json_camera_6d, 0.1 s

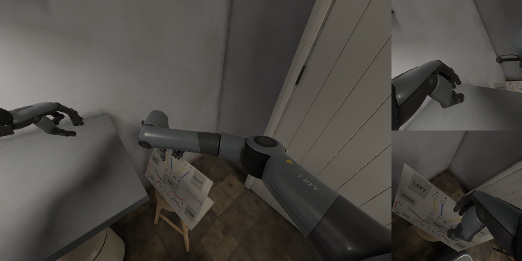R -127 123 630, -21 90 37, 65 -15 74, 47, tips 17 15 124, 26 78 125, 6 79 124, -15 79 121. L -399 -10 427, 16 47 87, -2 88 -48, 22, tips 17 -28 123, 25 -66 125, 6 -66 124, -13 -40 66. Base. Head 0 36. Camera 1211, 0 -81 -59
{"right": {"position": [-0.127, 0.123, 0.630], "rotation": [-0.727, -0.401, 0.557, 0.653, -0.151, 0.742], "gripper": 0.047, "thumb": [0.017, 0.015, 0.124], "index": [0.026, 0.078, 0.125], "middle": [0.006, 0.079, 0.124], "ring": [-0.015, 0.079, 0.121]}, "left": {"position": [-0.399, -0.010, 0.427], "rotation": [0.987, -0.058, -0.152, -0.022, 0.879, -0.477], "gripper": 0.022, "thumb": [0.017, -0.028, 0.123], "index": [0.025, -0.066, 0.125], "middle": [0.006, -0.066, 0.124], "ring": [-0.013, -0.040, 0.066]}, "base": [0.000, 0.000, 0.000], "head": [0.002, 0.629]}

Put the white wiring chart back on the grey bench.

{"right": {"position": [-0.111, 0.116, 0.646], "rotation": [-0.727, -0.402, 0.557, 0.653, -0.151, 0.742], "gripper": 0.047, "thumb": [0.017, 0.015, 0.124], "index": [0.026, 0.078, 0.124], "middle": [0.006, 0.079, 0.124], "ring": [-0.016, 0.079, 0.121]}, "left": {"position": [-0.399, -0.010, 0.427], "rotation": [0.987, -0.057, -0.152, -0.022, 0.879, -0.477], "gripper": 0.022, "thumb": [0.017, -0.028, 0.123], "index": [0.025, -0.067, 0.125], "middle": [0.006, -0.066, 0.124], "ring": [-0.013, -0.040, 0.066]}, "base": [0.000, 0.000, 0.000], "head": [0.002, 0.629]}
